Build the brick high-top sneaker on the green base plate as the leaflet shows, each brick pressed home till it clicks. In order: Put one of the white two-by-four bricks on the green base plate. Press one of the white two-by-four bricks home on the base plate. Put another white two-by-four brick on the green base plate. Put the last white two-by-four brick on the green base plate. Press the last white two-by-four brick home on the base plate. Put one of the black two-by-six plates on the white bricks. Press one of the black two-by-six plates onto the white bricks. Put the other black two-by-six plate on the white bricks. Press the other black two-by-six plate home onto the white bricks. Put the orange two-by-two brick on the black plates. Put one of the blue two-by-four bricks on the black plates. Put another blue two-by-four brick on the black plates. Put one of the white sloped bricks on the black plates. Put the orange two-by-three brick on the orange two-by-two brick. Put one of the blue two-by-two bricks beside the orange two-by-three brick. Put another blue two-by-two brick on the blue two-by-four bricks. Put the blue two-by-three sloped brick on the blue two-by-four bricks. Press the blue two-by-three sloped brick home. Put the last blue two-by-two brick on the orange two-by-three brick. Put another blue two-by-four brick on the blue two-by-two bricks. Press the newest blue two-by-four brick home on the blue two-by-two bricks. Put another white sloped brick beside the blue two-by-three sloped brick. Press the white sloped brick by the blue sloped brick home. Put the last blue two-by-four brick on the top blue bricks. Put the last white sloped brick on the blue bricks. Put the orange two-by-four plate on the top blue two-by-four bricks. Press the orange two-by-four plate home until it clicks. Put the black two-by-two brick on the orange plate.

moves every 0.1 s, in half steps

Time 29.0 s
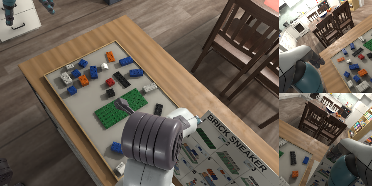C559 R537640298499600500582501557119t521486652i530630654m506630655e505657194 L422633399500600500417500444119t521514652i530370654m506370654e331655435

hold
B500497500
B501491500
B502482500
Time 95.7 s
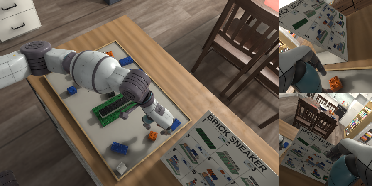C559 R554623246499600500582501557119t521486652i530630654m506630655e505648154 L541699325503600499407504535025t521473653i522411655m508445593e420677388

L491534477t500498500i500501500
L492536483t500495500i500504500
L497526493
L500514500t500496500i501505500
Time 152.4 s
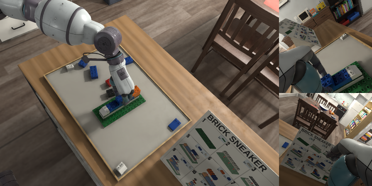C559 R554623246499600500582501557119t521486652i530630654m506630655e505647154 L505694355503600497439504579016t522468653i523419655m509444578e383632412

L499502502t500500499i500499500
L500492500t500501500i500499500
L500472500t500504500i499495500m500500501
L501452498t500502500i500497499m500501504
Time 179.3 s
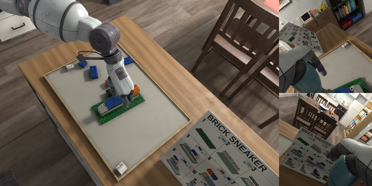C559 R554623246499600500582501557119t521486652i530630654m506630655e505647154 L503683349502600497438504578025t522474653i522411655m509446592e383626411

L458500558500532500500e473528515
L440502580500544500500e468534519
L429506597500554500500e469540517
L423514605501560503500e472532512
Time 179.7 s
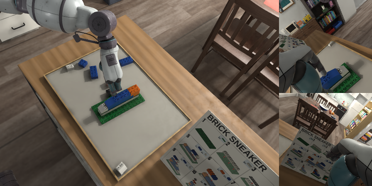C559 R553623246499600500582501557119t521486652i530630654m506630655e505648154 L491684365503600497464504593025t522474653i522411655m509446592e375633415

L422522607501562503500e482530509
L424526603501560503500e491522506
L423538602502560504500t500499500e489522505
L426538602502558504500e495520504
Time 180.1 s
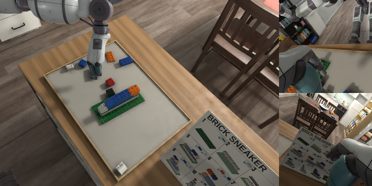C559 R554623246499600500582501557119t521486652i530630654m506630655e505648154 L475689387502600496507504600025t522474653i522411655m509446592e371639417

L430544595502554504500e493518503
L438546584502548504500e496518502
L454532560502536504500e502510501
L470524537504524505500e503504499
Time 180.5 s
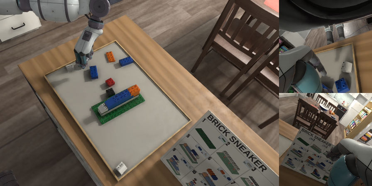C559 R554623246499600500582501557119t521486652i530630654m506630655e505648154 L462698405500600495540505592024t522473653i522411655m509446592e368643418

L488512518505512503500
hold
hold
L500500500
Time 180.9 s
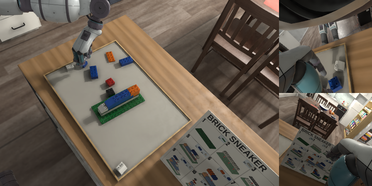C559 R554623246499600500582501557119t521486652i530630654m506630655e505648154 L460699407499600497545503589024t522473653i522411655m509446592e369643418

L499504502
L489518505
L482532509t500498500i500503500
L485534507t500495500i501506500
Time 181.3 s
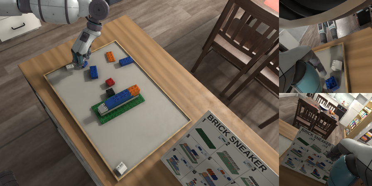C559 R554623246499600500582501557119t521486652i530630654m506630655e505648154 L458703408498600497545503589024t522473653i522412655m509446592e367645418

L495526504
L500514500t500495500i501506500
Lt499496500i500506500
L500500500t499496500i500506500
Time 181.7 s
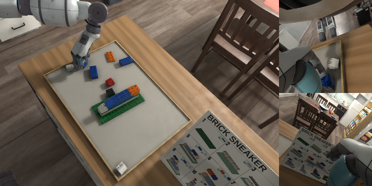C559 R554623246499600500582501557119t521486652i530630654m506630655e505648154 L458706408498600497545503589015t522468653i523418655m509446592e366646419

Lt500496499i500505499
Lt501486496i502514495m500500497
Lt503476493i504523492m500501496
L500498500t503474492i504524491
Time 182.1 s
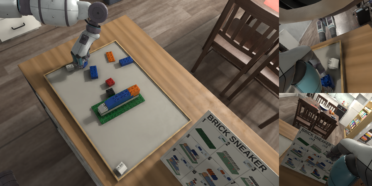C559 R554623246499600500582501557119t521486652i530630654m506630655e505648154 L457706408498600497545503589013t521467653i523421655m509446590e366646419

L500486500t503474492i504524492m500500496
L502474497m500500496
L513472492500494500500m500500496e504484498
L527474482500486500500m500500496e512484496
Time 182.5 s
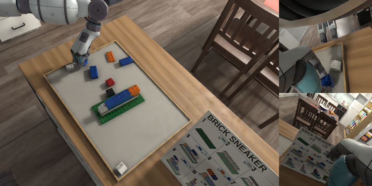C559 R553623246499600500582501557119t521486652i530630654m506630655e505648154 L458702408499600497543503590012t521466653i523420655m509446585e367644419

L554468467500474500500e524486493
L580460450498462499500m500500496e541484489
L596456437498452499500e545482487
L602456432500448500500e542480485
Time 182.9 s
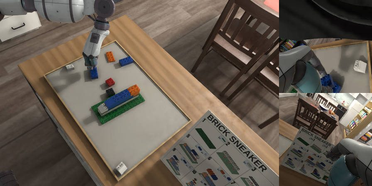C559 R554623246499600500582501557119t521486652i530630654m506630655e505648154 L474694398499600497518503598012t521466653i523420655m509446581e375641416

L606460430498446499500m500499498e545482484
L610466428499444497500e543484483
L610474428499442497500e538482483
L610480428501444496500e542476481
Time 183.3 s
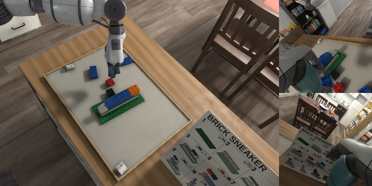C559 R554623246499600500582501557119t521486652i530630654m506630655e505647154 L497687383499600497478503597013t521466653i523420655m509445579e385636412

L605488431501446496500e541478479
L596496437499450497500e541484479
L573500453499464494500e527488485
L545510470499476494500e517498492
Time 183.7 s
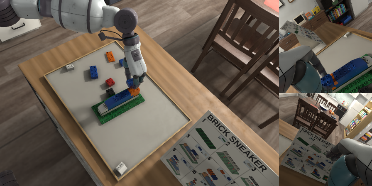C559 R554623246499600500582501557119t521486652i530630654m506630655e505648154 L516685370500600497446502584013t521466653i523420655m509445579e395632407

L521512487e503502499
L505520496499496497500e499508502
L500516500
hold
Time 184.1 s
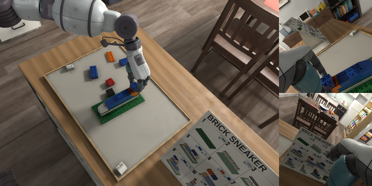C559 R554622246499600500582501557119t521486652i530630654m506630655e505647154 L519688368502600497442503581013t521466653i523420655m509445579e396633407

hold
hold
L500502500
L500498500
L503496502
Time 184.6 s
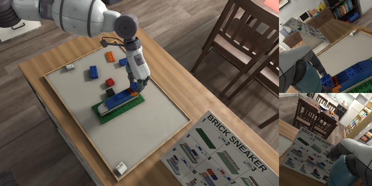C559 R554623246499600500582501557119t521486652i530630654m506630655e505648154 L519688368502600497442504581012t521466653i523420655m509445579e395633407

L505496503501498498500
L503502502
L502508501
L501506498500498500500t504475492m500499500
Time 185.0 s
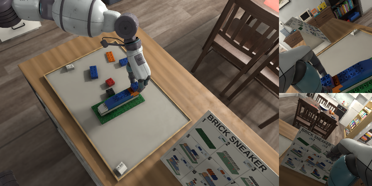C559 R554623246499600500582501557119t521486652i530630654m506630655e505648154 L520688369503600497441504581012t521466653i523420655m509445579e396633407

L501502498500496500500
L500504500500502500500
L499504502500508500500
L499508502499504502500
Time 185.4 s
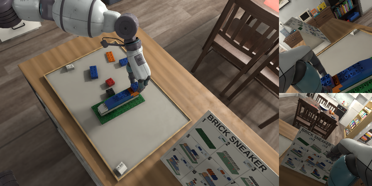C559 R554623246499600500582501557119t521486652i530630654m506630655e505648154 L520688369503600497442504582013t521466653i523420655m509444579e396634407

L500514500499498502500
L500520500
L500524500
L500522500
